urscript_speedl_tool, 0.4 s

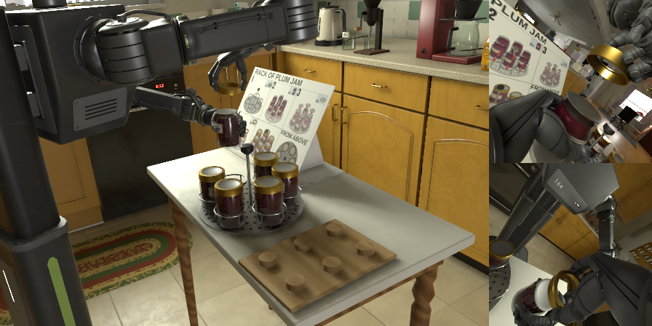R -58 251 1135, -12 99 12, -98 -10 -15, 60, tips 13 3 104, 18 76 105, 4 77 105, -11 72 102, -23 72 92. L -67 364 1122, 17 18 -97, -99 1 -17, 54, tips 13 -3 104, 18 -69 105, 4 -70 105, -11 -73 102, -23 -77 91. Base. Camera 532, -3 39 92, 100 7 0

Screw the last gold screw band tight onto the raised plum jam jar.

speedl(in_tool([0.006, -0.007, 0.051, 0.00, 0.00, 0.00]), a=5) # right
rq_move(111) # right
set_thumb([0.000, 0.000, 0.000]) # right
set_index([0.000, 0.000, 0.000]) # right
set_middle([0.000, 0.000, 0.000]) # right
set_ring([0.000, 0.000, 0.000]) # right
set_little([0.000, 0.000, 0.000]) # right
speedl(in_tool([0.002, -0.003, 0.000, -0.02, -0.01, 0.00]), a=5) # left
rq_move(131) # left
set_thumb([0.000, 0.000, 0.000]) # left
set_index([0.000, 0.000, 0.000]) # left
set_middle([0.000, 0.000, 0.000]) # left
set_ring([0.000, 0.000, 0.000]) # left
set_little([0.000, 0.000, 0.000]) # left
set_base([0.000, 0.000, 0.000])
